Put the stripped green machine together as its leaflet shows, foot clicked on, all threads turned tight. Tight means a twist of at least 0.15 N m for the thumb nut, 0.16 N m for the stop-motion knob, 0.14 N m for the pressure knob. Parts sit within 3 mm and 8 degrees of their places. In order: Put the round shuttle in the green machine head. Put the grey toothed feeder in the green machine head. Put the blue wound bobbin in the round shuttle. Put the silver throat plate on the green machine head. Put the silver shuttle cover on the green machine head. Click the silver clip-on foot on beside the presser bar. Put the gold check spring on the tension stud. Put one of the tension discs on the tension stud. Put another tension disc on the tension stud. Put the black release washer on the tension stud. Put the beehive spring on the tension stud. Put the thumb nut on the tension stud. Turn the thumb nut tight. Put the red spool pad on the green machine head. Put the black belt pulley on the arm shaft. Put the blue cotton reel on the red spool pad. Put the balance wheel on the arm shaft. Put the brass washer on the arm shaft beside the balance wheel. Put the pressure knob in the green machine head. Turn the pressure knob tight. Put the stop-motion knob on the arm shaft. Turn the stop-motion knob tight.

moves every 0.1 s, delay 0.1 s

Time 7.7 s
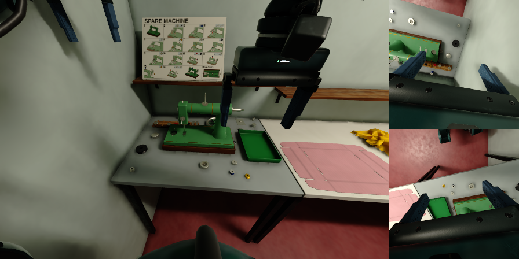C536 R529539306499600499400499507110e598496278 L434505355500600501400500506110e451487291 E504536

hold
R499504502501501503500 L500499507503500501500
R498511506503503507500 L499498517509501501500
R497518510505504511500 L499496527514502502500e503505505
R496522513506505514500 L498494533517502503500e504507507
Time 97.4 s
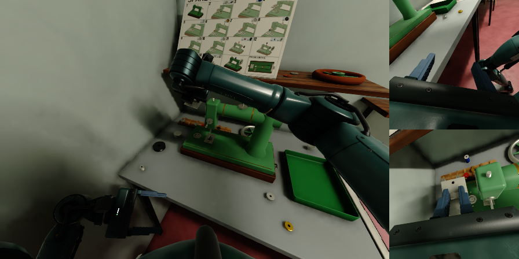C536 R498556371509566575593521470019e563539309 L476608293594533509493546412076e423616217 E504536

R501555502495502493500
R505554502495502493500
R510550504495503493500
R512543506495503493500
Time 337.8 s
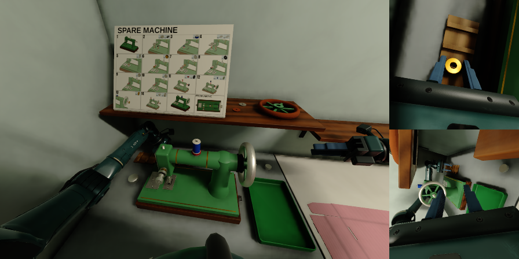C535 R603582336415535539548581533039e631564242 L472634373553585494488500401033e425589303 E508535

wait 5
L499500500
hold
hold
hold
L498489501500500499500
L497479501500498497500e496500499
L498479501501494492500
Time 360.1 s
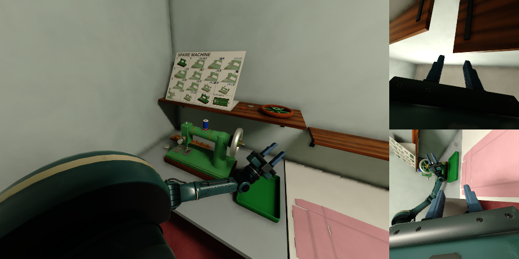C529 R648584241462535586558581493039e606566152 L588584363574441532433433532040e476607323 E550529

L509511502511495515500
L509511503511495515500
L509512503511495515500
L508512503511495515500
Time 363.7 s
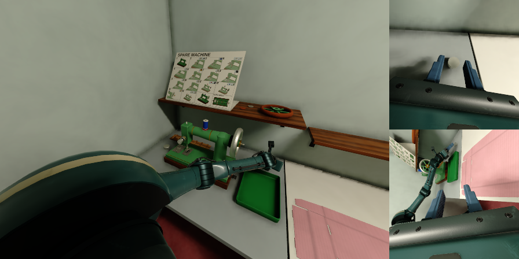C529 R648585241462535586558581493039e606566152 L605629390556558559572501431040e505588330 E550529

hold
hold
L504507502
L507514504
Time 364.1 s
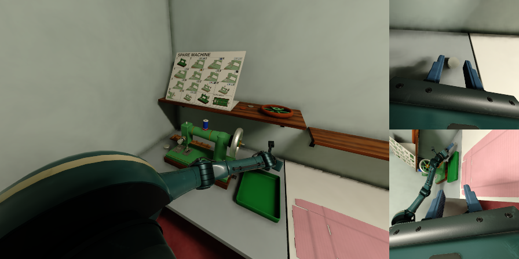C529 R648584241462535586558581493039e606566152 L605629390556558559572500431040e505588330 E550529

L508516505
L506514505
L504512504
L503509503
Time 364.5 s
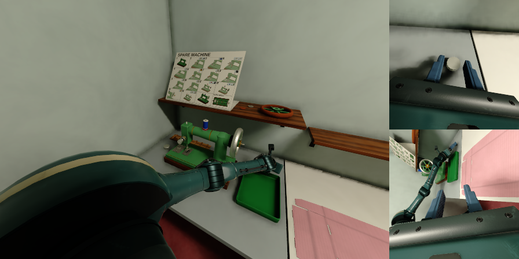C529 R648584241462535586558581493039e606566152 L608635392556558559572500431040e512585326 E550529

L502505502
hold
hold
hold
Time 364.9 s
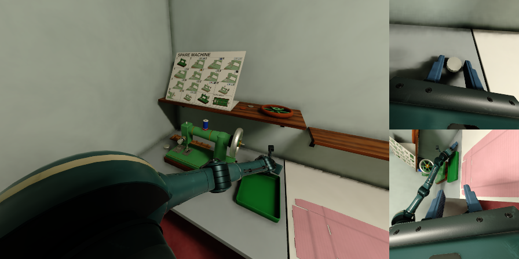C529 R648584241462535586558581493039e606566152 L608637393556558559572500431040e516583323 E550529

L500500500500500500477
hold
hold
hold
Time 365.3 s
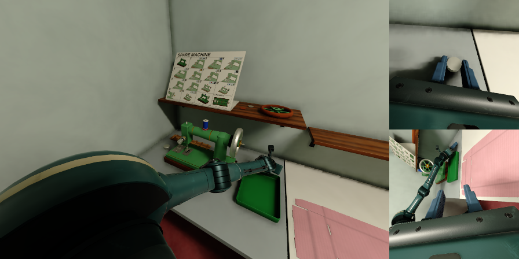C529 R648584241462535586558581493039e606566152 L608637393556558559572500431028e516583323 E550529

hold
hold
hold
hold
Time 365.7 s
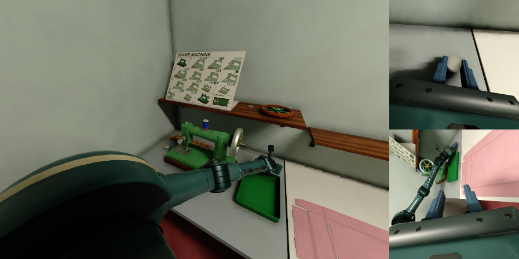C529 R648584241462535586558581493039e606566152 L608637393556558559572500431026e516583323 E550529

hold
hold
hold
hold
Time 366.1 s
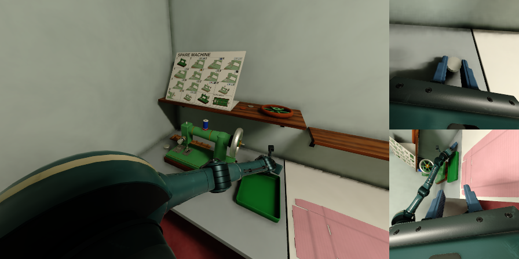C529 R648584241462535586558581493039e606566152 L608637393556558559572500431026e516583323 E550529

L499489497
L500479491500502499500
L510478483501506495500
L523483474502511491500
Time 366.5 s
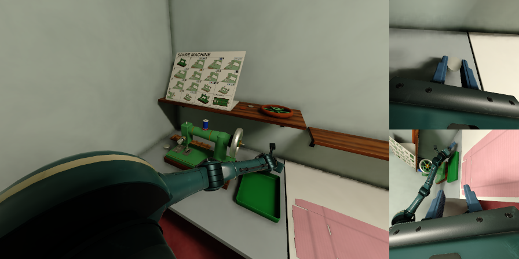C529 R648585241462535586558581493039e606566152 L608633391557557559572500430026e511585326 E550529

L530485467502513488500
L528485465502514488500
L525484463502514488500e497510494
L523483461501514487500
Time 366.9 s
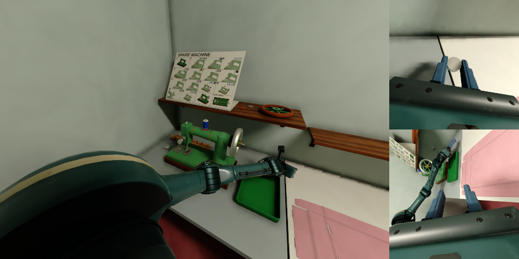C529 R648585241462535586558581493039e606566152 L619626379574546549558493419026e509588326 E550529

L521483460500513487500
L518482459500513487500
L515482457499512487500
L512482456498512486500
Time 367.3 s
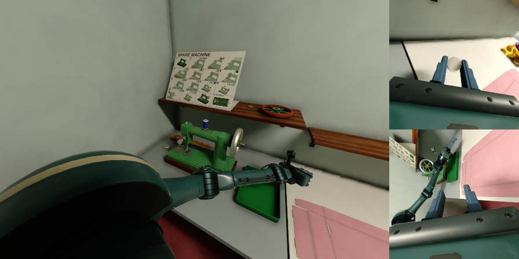C529 R648585241462535586558581493039e606566152 L629619362589531533539485409026e508592324 E550529

L510483455498513486500
L508485454499513487500
L506487451499514489500
L504488448500515489500
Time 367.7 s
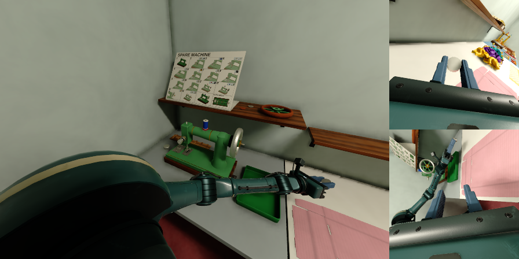C529 R648585241462535586558581493039e606566152 L634611341599511513515477404026e506596321 E550529

L502490449500516490500
L500493449500516491500
L498494453501515492500
L496496457501513493500
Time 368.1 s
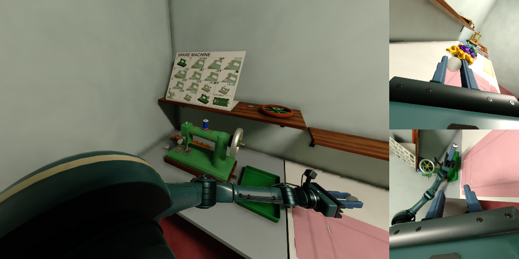C529 R648585241462535586558581493039e606566152 L635608319599497490490476403026e506597320 E550529

L496497465501511495500e502498501
L496498474500509496500e502497502
L498499487500505498500e501497502
L499500496
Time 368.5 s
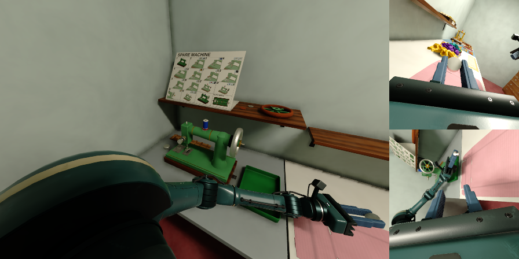C529 R648584241462535586558581493039e606566152 L633606306597490476474478406026e507597320 E550529

hold
hold
hold
B502500507
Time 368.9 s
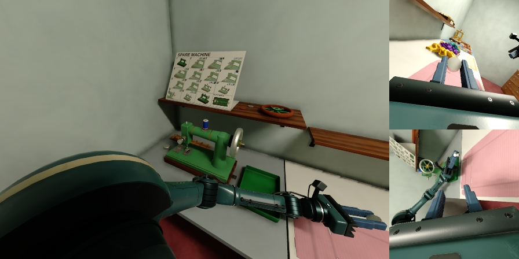C529 R648584241462535586558581493039e606566152 L633606305596490475474479406026e507596320 E550529

B505501522
B508502539
B511504554
B513504564
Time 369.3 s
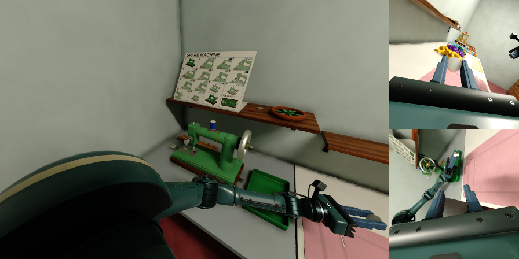C529 R648584241462535586558581493039e604566149 L633606305596490476474479406026e508596319 E550529

B514504568
B513504564
B511504557
B509503545
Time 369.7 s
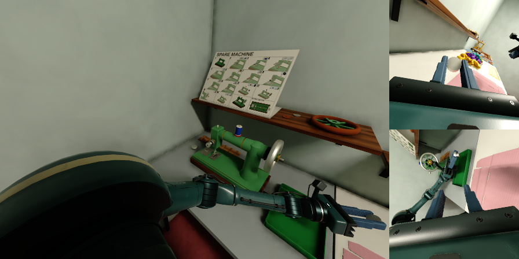C529 R648584241462535585558581493039e604566149 L633606305596490475474479406026e508596319 E550529

B506501528
B502500510
hold
hold
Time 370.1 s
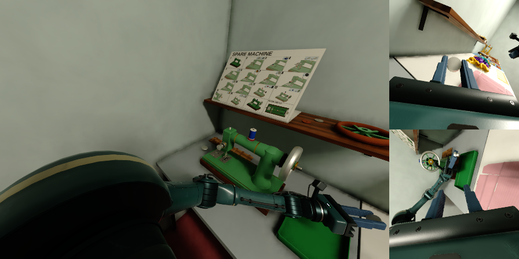C529 R648584241462535585558581493039e606566152 L633606305596490475474479406026e507596320 E550529

hold
hold
hold
hold
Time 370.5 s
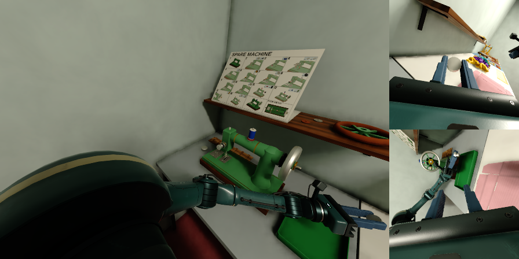C529 R648584241462535586558581493039e606566152 L633606305596490476474479406026e507596320 E550529

hold
hold
hold
hold
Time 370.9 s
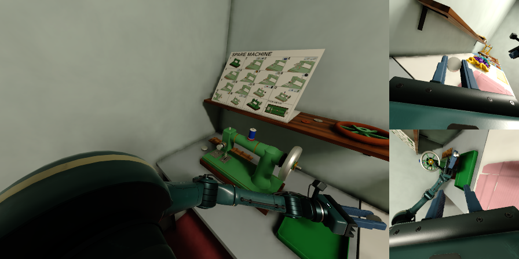C529 R648584241462535586558581493039e606566152 L633606305596490475474479406026e507596320 E550529

hold
hold
hold
hold
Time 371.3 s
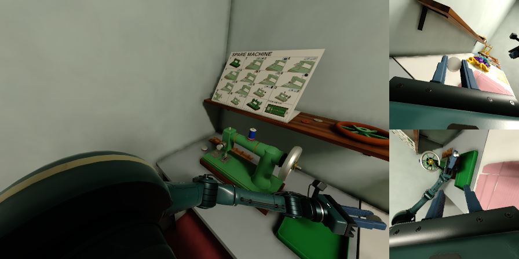C529 R648584241462535586558581493039e606566152 L633606305596490476474479406026e507596320 E550529

hold
hold
hold
hold
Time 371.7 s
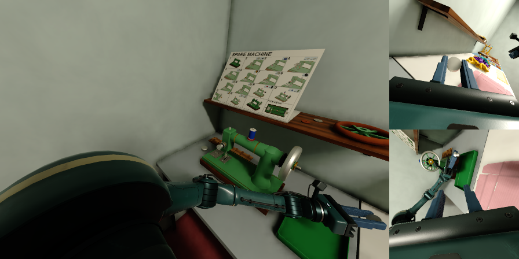C529 R648584241462535586558581493039e606566152 L633606305596490476474479406026e507596320 E550529

hold
hold
L496488502500497503500
L492475505501493505500
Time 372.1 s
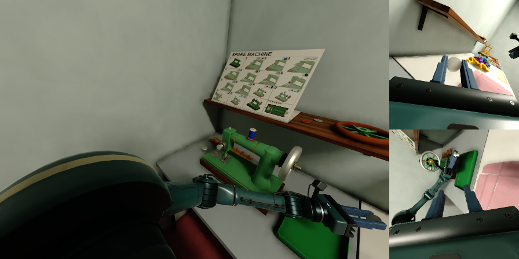C529 R648584241462535586558581493039e606566152 L633606305597490476474479406026e507596320 E550529

L487463508501490508500
L484459510501488509500
L481457512501488509500
L478457515501487509500
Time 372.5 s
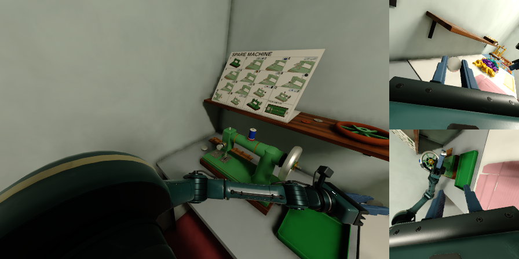C529 R648584241462535586558581493039e606566152 L627591309600502491492478403026e500597324 E550529

L476459518500487509500e494495509
L474461521500486509500
L472466525500486509500
L470467528501486509500
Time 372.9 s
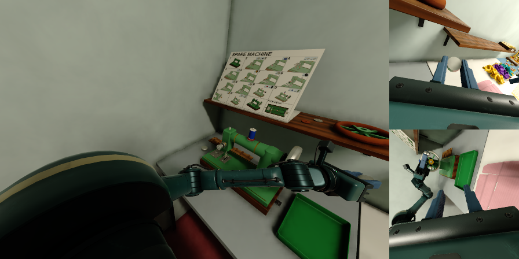C529 R648584241462535586558581493039e606566152 L618576315599514508510478403026e496595329 E550529

L469473532500487508500
L468478535500487508500e491484516
L467482538500488508500e488485515
L468484538500489507500
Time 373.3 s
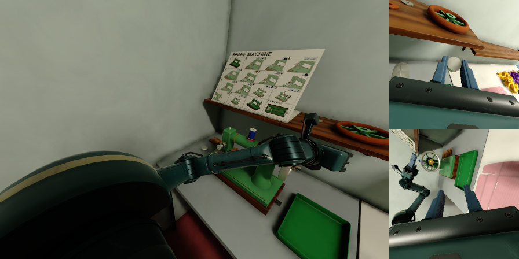C529 R648584241462535586558581493039e606566152 L603562330592526529534481408026e493588336 E550529

L467487540500489506500
L466489541499488506500
L466492542499488507500
L466493541499489507500e480488511
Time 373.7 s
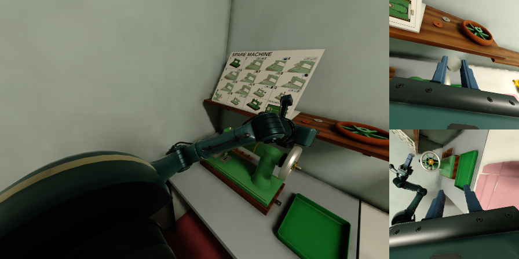C529 R648584241462535586558581493039e606566152 L588557347583535543551484415026e485582343 E550529

L466495540499490507500e480490509
L465497541499490506500
L464499542499490506500
L464501541499490507500
